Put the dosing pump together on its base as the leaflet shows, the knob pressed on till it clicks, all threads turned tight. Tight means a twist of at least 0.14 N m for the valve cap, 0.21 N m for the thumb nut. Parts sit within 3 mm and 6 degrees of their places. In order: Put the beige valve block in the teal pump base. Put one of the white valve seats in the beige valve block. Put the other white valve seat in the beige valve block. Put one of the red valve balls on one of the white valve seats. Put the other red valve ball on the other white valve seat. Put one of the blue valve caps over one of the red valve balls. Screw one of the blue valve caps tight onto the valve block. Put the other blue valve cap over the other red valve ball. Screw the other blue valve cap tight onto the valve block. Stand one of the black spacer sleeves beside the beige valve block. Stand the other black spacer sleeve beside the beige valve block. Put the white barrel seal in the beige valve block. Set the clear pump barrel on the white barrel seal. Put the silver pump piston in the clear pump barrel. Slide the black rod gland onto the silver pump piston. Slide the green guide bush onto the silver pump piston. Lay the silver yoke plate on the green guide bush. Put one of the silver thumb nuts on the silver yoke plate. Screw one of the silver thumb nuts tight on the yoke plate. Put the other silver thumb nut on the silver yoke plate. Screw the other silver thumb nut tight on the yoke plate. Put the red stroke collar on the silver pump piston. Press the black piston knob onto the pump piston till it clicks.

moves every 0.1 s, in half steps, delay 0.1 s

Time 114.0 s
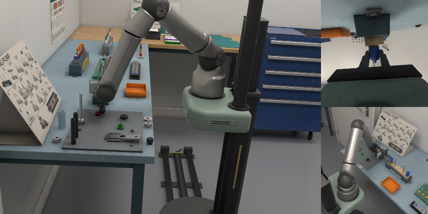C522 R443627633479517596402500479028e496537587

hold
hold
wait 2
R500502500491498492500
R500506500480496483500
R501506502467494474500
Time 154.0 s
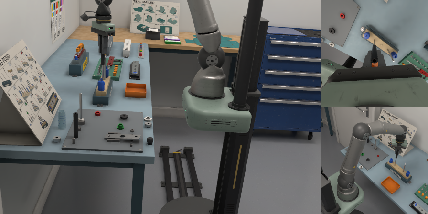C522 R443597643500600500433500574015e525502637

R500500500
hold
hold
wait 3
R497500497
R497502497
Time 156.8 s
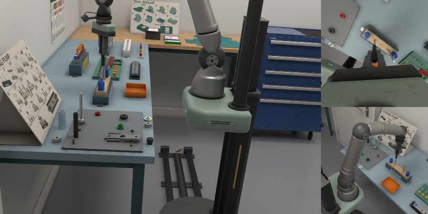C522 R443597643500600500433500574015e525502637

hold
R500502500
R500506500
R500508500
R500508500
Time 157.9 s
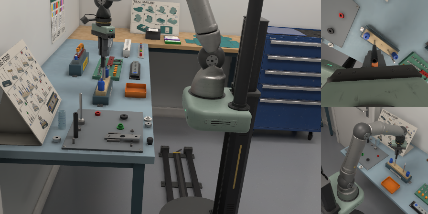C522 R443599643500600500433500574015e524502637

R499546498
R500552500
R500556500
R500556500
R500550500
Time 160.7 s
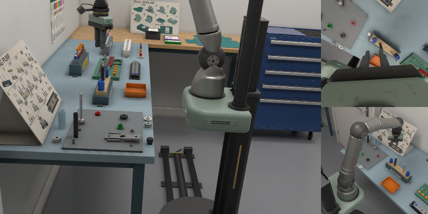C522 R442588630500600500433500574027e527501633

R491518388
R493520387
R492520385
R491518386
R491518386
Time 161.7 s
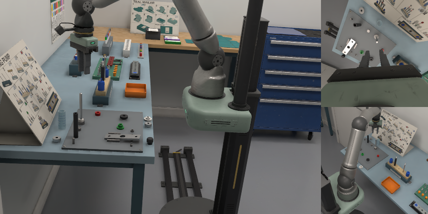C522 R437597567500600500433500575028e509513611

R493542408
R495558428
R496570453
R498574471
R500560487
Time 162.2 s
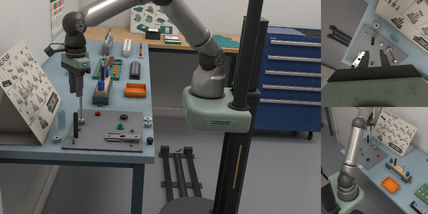C522 R435611542501600500433500575031e501526597

R499538496
R498518501
R501508502
hold
R500500500501500502500
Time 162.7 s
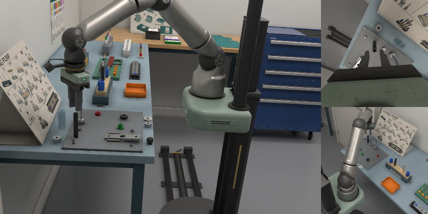C522 R434620540500600500433500575031e498529595

hold
hold
hold
R500512500
R500526500
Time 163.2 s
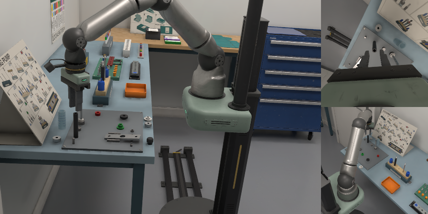C522 R434621540499600500433499575031e499529595

R500536500
R500540500
R500540500
R500538500
R500528500
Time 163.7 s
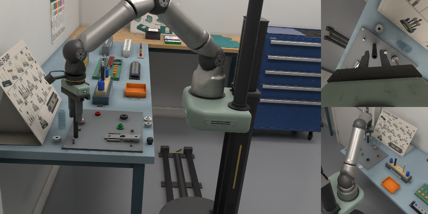C522 R434631540500600500433500575031e496532593

R500518500
R500510500
hold
hold
R500500500500500500469
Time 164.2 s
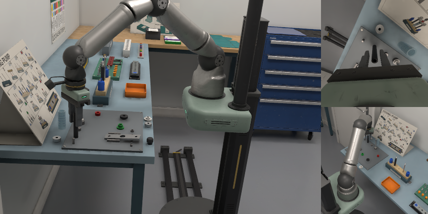C522 R434635540500600500433499575031e495534592

hold
hold
hold
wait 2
R500486500
R500470500
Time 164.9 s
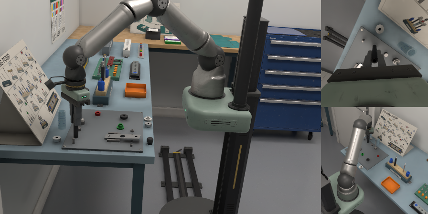C522 R434634540500600500433499575015e495534592

R501458502
R501450502
R500430506
R501412516
R501404539
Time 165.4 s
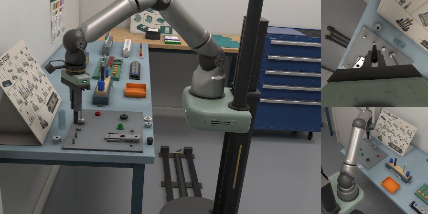C522 R434619541499600500433499574015e499529595

R502408562
R505426584499500498500
R505444601
R506462609
R507472613
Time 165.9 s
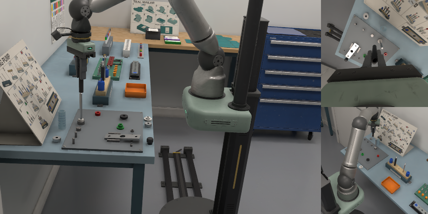C522 R436598563500600500433500575015e507515609

R506476615
R506476615
R506476615
R506476615
R506476615
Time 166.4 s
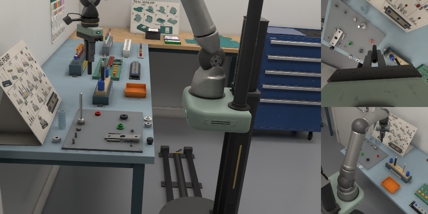C522 R438592595500600500433500575015e518506623

R508474615
R506474615
R506476615500498500500
R506476615
R508476615
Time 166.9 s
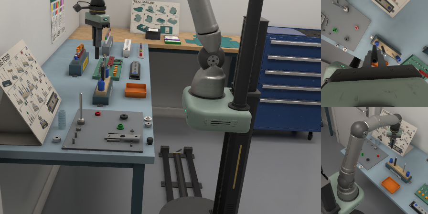C522 R440585627500600499433500574015e526502633

R505476613
R505478613
R505484607
R504496595
R503522572
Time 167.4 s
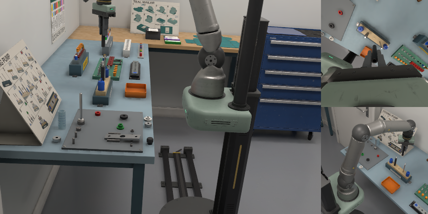C522 R441579658500600499433500574015e528501640

R504546547
R501546523
R500534506
R500520500
R500508500
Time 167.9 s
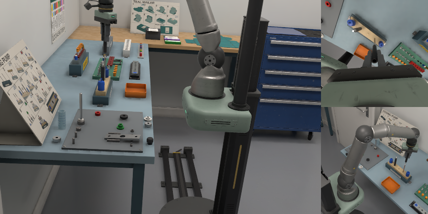C522 R442589666500600500433500574015e525502643

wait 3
R500500500
hold
hold
R500504500
R500508500
R500510500
R500510500
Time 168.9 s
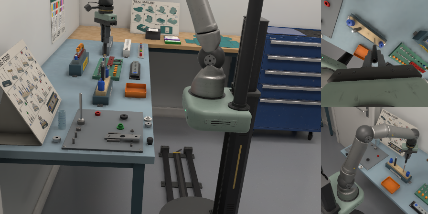C522 R442590666500600500433500574015e524503643

R500508500
R500508500
R500508500
R500508500
R500510500
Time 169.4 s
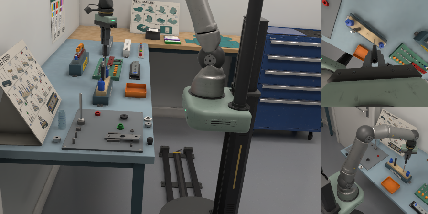C522 R442593666500600500433500574015e524503643

R500510500
R500510500
R500510500
R500510500
R500510500
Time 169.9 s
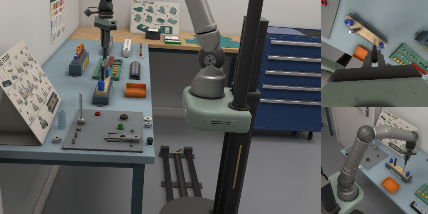C522 R442595666500600500433500574015e523503644

R500510500
R500510500
R500510500
R500510500
R500508500
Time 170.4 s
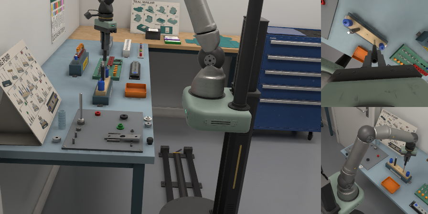C522 R442598666500600500433500574015e522504644

hold
hold
hold
R500516500
R500532500
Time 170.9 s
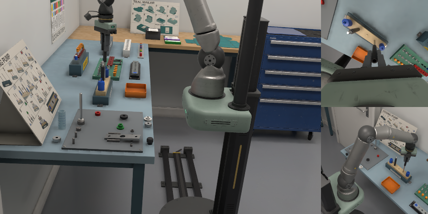C522 R442600666500600500433500574015e521504644

R500546500
R500552500
R500556500
R500556500
R500548500
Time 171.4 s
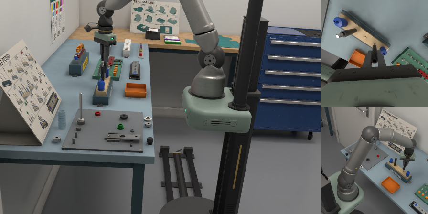C522 R442614666500600500433500574015e516507645

R500538500
R500526500
R500518500
R500508500
R500502500500500500510
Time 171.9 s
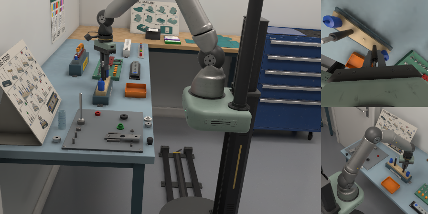C522 R442622667500600500433500574015e512509646

hold
hold
hold
hold
hold
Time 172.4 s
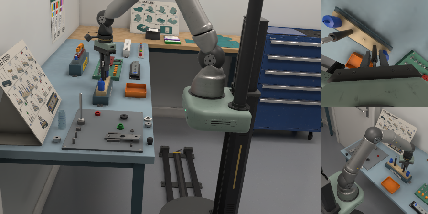C522 R442622666500600500433500574025e512509646

hold
R500484500
R500464500
R500440500
R500424500
R501414498
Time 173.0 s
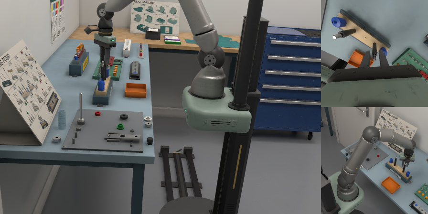C522 R442612667500600500433500574025e515507646

R507416494500502500500
R515436481500506500500
R526462463499510498504
R541494442499514498500
R553522427500520500503
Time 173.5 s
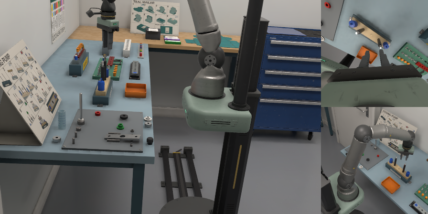C522 R446595660500600500437500578029e526502642

R561538417500522500500
R563544412500522500503
R565544411500524500500
R565544411500524500503
R565544411499524498500
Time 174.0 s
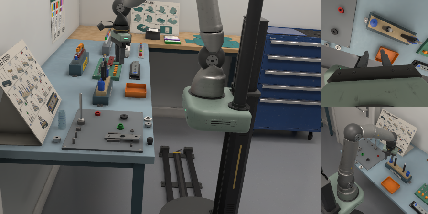C522 R463606637500600500456500590038e538498635

R563544412499524498503
R565544411500524500500
R565544411500524500500
R563544412498524501500
R564544414498524501505
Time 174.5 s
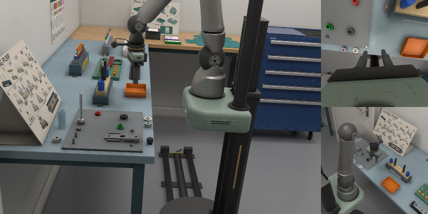C522 R480617614500600501475499597041e543497631

R561548419499522498500
R555554425499520498500
R540566444498516501500
R525572465498510501500
R510558484
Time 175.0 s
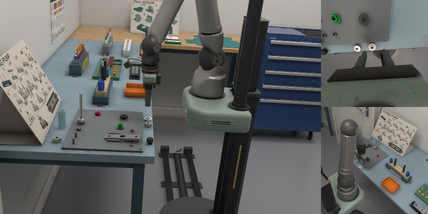C522 R495632593500600501494499600046e536499623

R503538495500502500500
R502520499
R500510500
hold
hold
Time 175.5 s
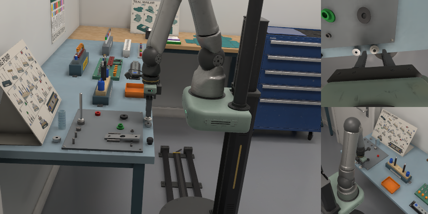C522 R496642591500600500496500600046e527503618

hold
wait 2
R500516500
R499532498
R499532498
R500524500
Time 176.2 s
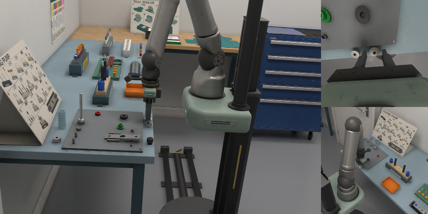C522 R496646591500600500496500600046e524504615

R501514502
hold
hold
R500498500500500500460
R500500500500500500460
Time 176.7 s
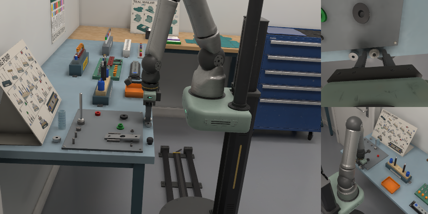C522 R496649591500600500496500600043e521506613

R500500500500500500469
hold
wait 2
R500484500
R498466501
R494442508498496501500
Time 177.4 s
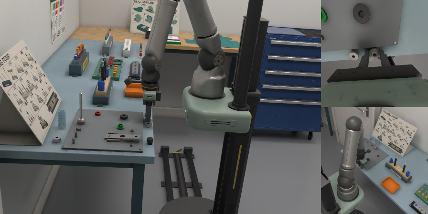C522 R496649591500600500496500600031e522505614

R484422517500492500500
R468416539500486500500
R452422556499478498500
R441430568499474498500
R438434571502472499500
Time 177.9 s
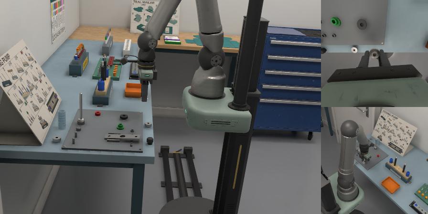C522 R489628599500600499485501599031e538498627

R437436573502470501500
R437436573501470502500
R437436573500470500500
R437438573502470499500
R437440573502470499500
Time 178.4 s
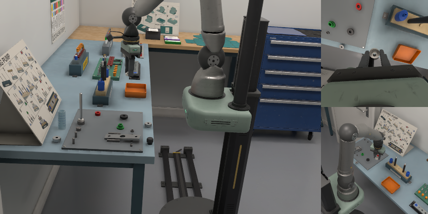C522 R472609620500600499458501591031e544497633

R437440573500470500500
R431448577500470500500
R430462580501468502500
R435492574501470502500
R444520565500474500500
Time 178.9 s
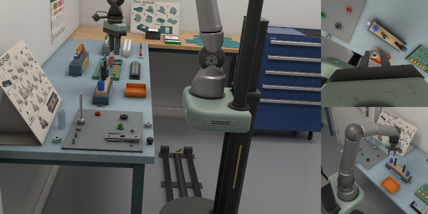C522 R454595641500600500434500575031e536499637

R457552551500480500500
R469576536501486502500
R481588520501490502500
R491592511
R497590505e452524502
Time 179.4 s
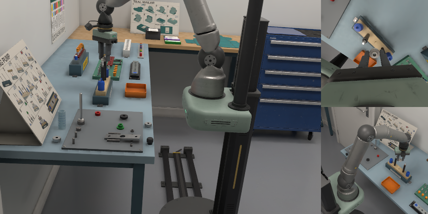C522 R443610654500600499421501562031e520505642

R500582500
R499562498
R500538500
R500518500
R500508500
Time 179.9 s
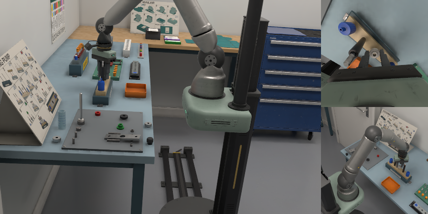C522 R442629655500600500421500562031e509510644

hold
hold
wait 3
R499502498
R499506498502504501500
R499508498502508501500
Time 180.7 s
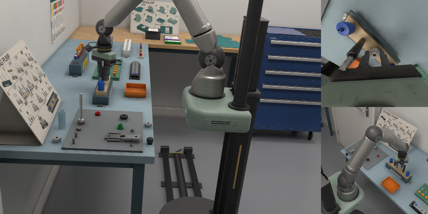C522 R442630655500600500421500562031e509511644

R502508499
R501508502500504500500
R500506500
R500506500
R500508500
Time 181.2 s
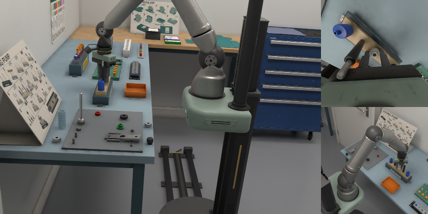C522 R442632654499600501424499565031e508511643

R500508500
R499508498
R502506499
hold
hold
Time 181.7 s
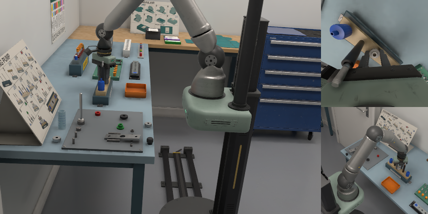C522 R442634654499600501424499565031e507512643

R500502500500500500510
hold
hold
hold
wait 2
R500482500
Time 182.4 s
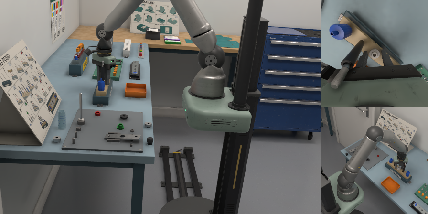C522 R442634654499600501424499565041e506512643

R500462500
R502438499
R500416500
R500396500
R499388496
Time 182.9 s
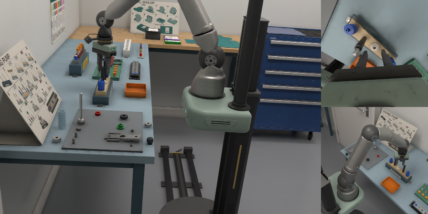C522 R442618654499600501424499565041e514507642

R495396483
R492412465
R483444438499502498500
R478476415499504498500
R473506397500504500500
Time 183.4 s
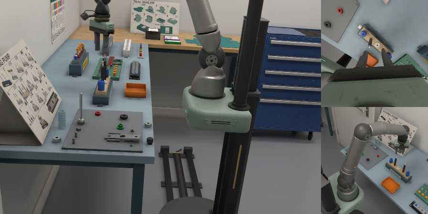C522 R440595644500600501425499566041e524502638

R471522390500504500500
R470528386500504500500
R470530386500504500500
R470530386498504501500
R470530388498504501500
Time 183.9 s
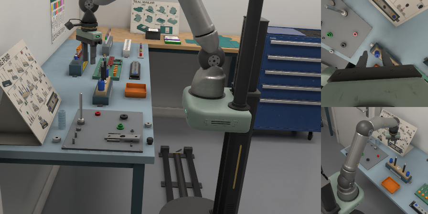C522 R432601613500600501428499569041e515507630

R470528388500506500500
R472528385500504500503
R472530385498504501500
R471530390498504501500
R472532394500504500500
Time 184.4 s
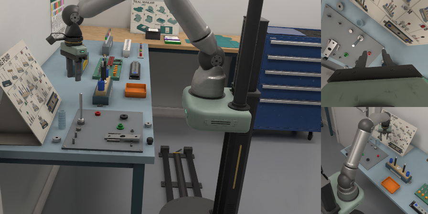C522 R423610581500600500431500572044e502517617

R474540399500504500500
R481556424
R487568452499502502500
R491558478
R498538492
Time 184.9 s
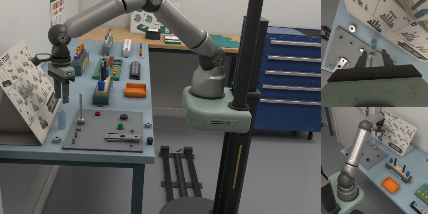C522 R418624560500600501433500574044e491532603

R500520500
R501510502
hold
hold
R500500500
hold
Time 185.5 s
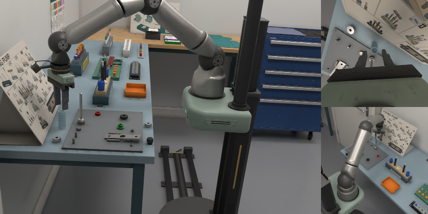C522 R417628560500600500433500574044e490534602

hold
R500512500
R500526500
R500538500
R500540500
R500532500
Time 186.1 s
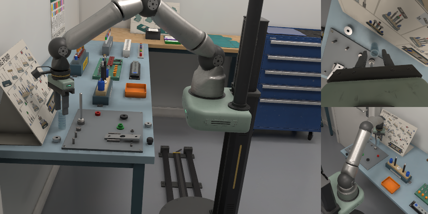C522 R417633560500600500433500574044e489536601

R500520500
R500510500
hold
hold
R500500500499500498460
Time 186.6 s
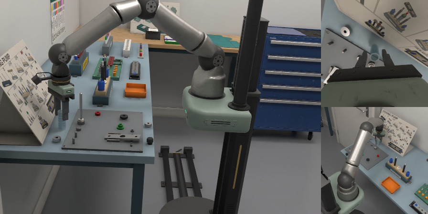C522 R417638560500600500433500574044e487538601

R500500500499500498460
R500500500500500500468
hold
hold
hold
R500486500
